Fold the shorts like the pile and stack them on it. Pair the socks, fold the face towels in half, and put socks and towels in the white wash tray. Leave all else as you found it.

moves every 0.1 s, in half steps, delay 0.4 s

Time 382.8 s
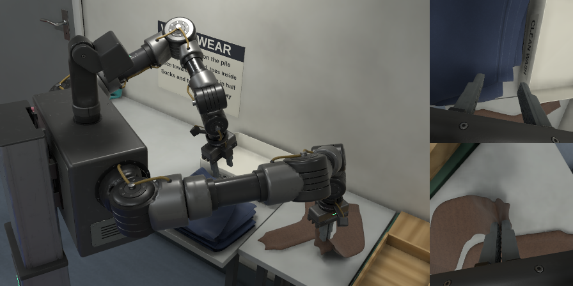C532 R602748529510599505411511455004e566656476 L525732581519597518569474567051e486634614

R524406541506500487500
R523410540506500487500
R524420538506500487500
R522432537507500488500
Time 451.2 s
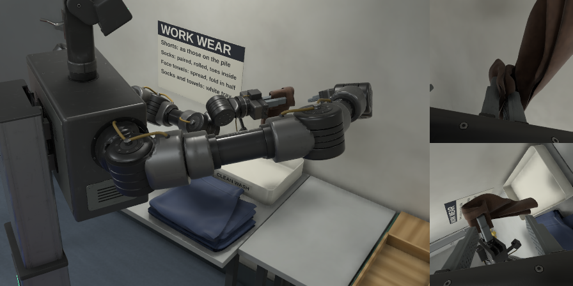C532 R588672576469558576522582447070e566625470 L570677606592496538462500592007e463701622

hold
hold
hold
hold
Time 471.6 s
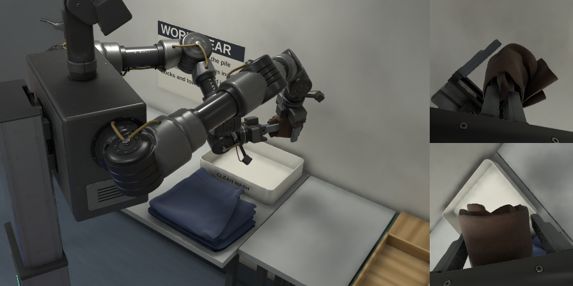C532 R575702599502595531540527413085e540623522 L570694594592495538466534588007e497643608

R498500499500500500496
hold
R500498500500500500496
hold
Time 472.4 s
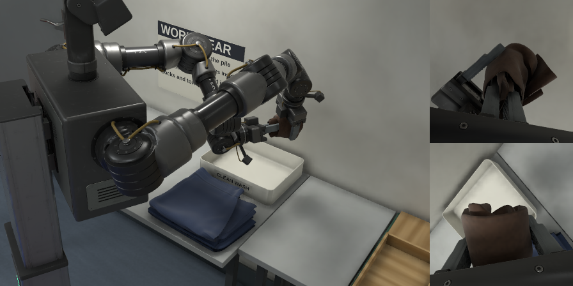C532 R575702599502595531540527413069e540623522 L570694594592495538466534588007e497643608

R498500499500500500496
R498500499
R500498500500500500496
R500498500
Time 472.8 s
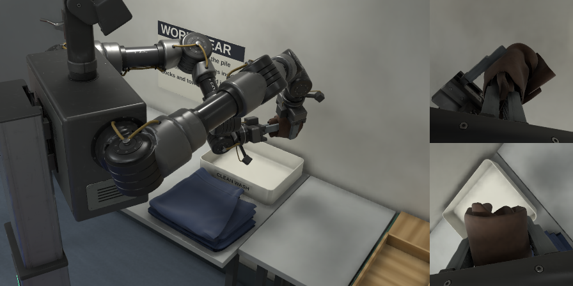C532 R575702600502595531540527413057e540623522 L570694594592495538466534588007e497643608

R500500500500500500496
hold
R501500498500500500496
hold
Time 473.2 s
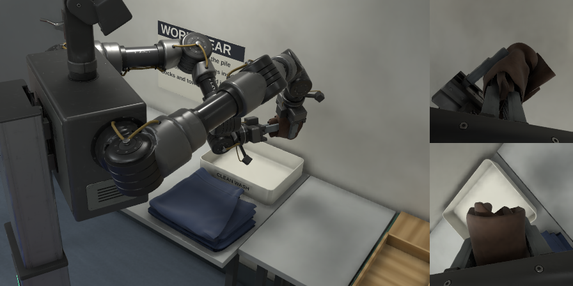C532 R575702600502595531540527413054e540623522 L570694594592495538466534588007e497643608

R498498499500500500496
hold
R500500500500500500496
R500500500
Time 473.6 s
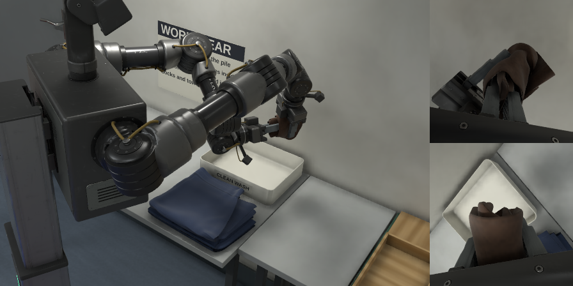C532 R575702599502595531540527413042e540623522 L570694594592495538466534588007e497643608

R500500500500500500496
hold
R499500497500500500496
hold
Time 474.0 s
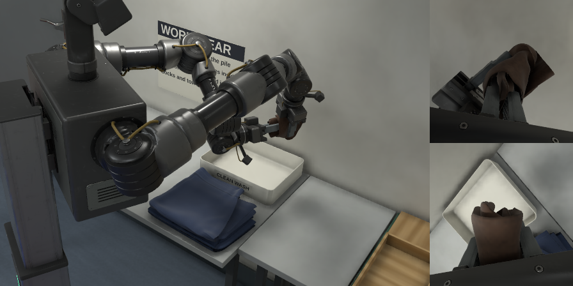C532 R575702600502595531540527413039e540623522 L570694594592495538466534588007e497643608

R498500499500500500496
hold
R500500500500500500496
hold
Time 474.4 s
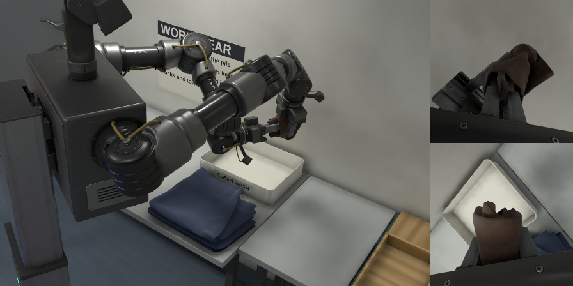C532 R575702599502595531540527413034e540623522 L570694594592495538466534588007e497643608

hold
hold
R499500497502500501496 L502498501498500499510
L502498501498500499505
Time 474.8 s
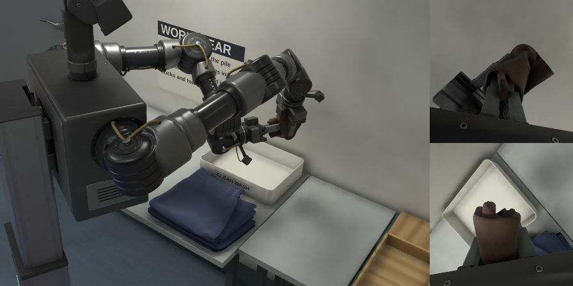C532 R575702600502595530540527412031e539623523 L570694594592495538466534588007e497644608

R498500499500500500506
R499500497500500500506
R498500499500498500506
hold
R499500497500500500506 L499498502
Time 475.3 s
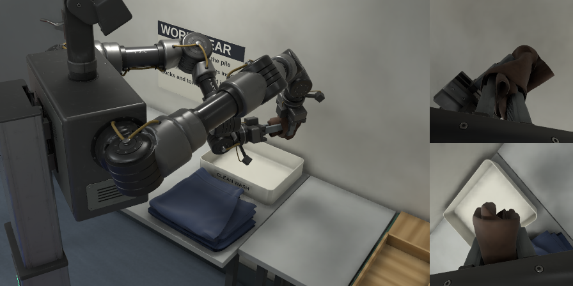C532 R575702600502595531540527412028e540623522 L570694593593495537466535588012e497643608

R499500497500500500500 L497498501
R499500497500500500506 L493500500
L489500498
R501500498500500500506 L484500495
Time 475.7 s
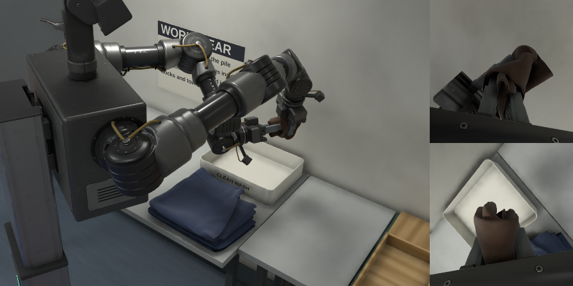C532 R575702600502595531540527412027e540623522 L570694593593495538466535588012e497643608

R500500500 L483500494
R500500500500500500506 L479502492
L477502491
R502500501500500500506 L474502489
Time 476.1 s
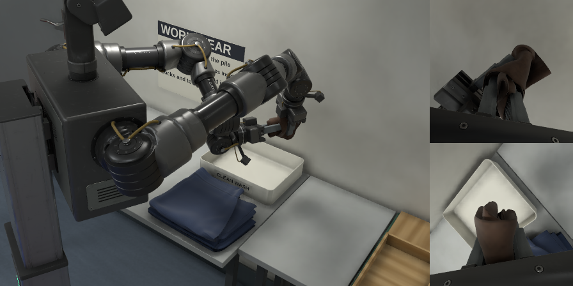C532 R574702599502595531540527412024e540623522 L568694593592495538466534588013e495646611

L472500488
R500500500500500500506 L470500488
L467502489501500498500
L466502486
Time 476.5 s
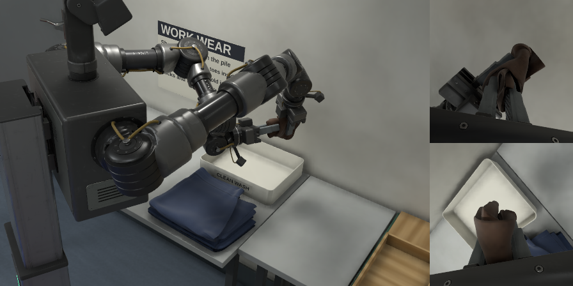C532 R575702599502595531540527412021e540623522 L563694591592495538466535587012e492652616

L466502486
R500498500500500500506 L472500488
hold
hold
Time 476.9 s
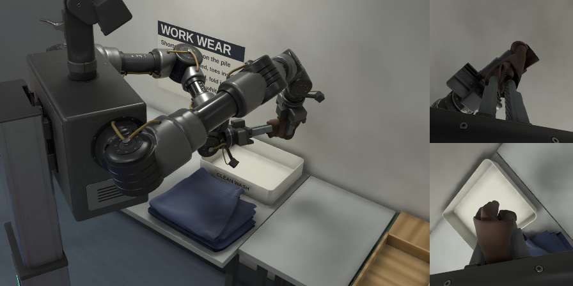C532 R575702599502595531540527412020e540623522 L558695589592495538466534588012e488659621

hold
hold
hold
hold
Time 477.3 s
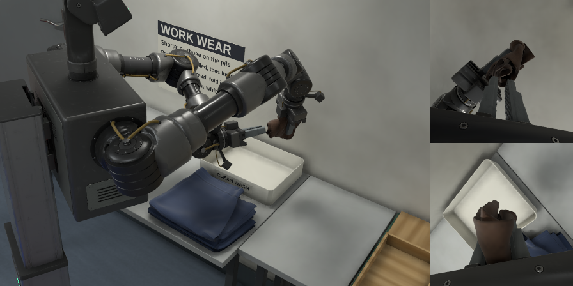C532 R575702600502595531540527412020e540623522 L554695588592494538466534588012e486663622

L499500497
hold
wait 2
R513496482
R528494466 L499498506499500502508
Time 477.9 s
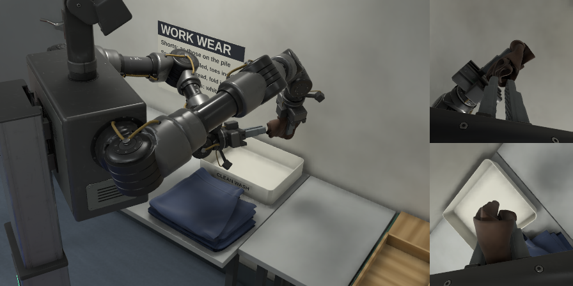C532 R575702600502595531540527412020e540623522 L554695587592494538466534588012e486663622

R537492455 L499494537488498504500
R531492458500502500500 L499490570476496509514
R521492461497512501500 L496492591468492513500
R512492465493524500500 L490500593468492518506
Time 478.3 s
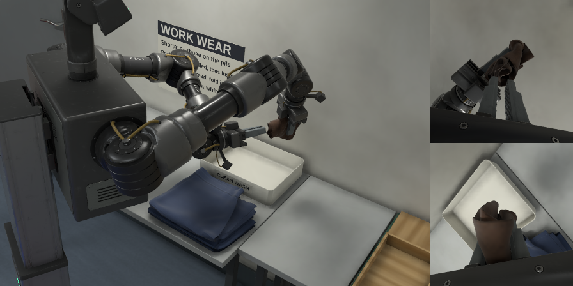C532 R578701596502595531540527412020e542622520 L554695588592495538466535587012e486663622

R506494464493532500500 L488506584470490519500
R504494460493534500500 L488506577470488519504
R502496454493534500500 L485508570472486518500
R498496457490534501500 L481506568472486518504
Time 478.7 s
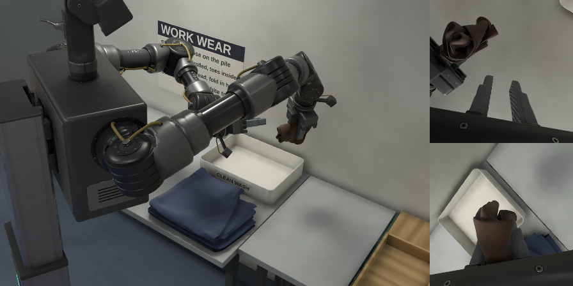C532 R582700588505596528530525408020e546619514 L553694605590512541458548577032e480654633

R496496457490534501500 L476508570472484518500
R492494460490534501500 L473504570471482517504
R493494458493532500500 L468506563471482517500
R494494456493532500500 L468504556473480517504
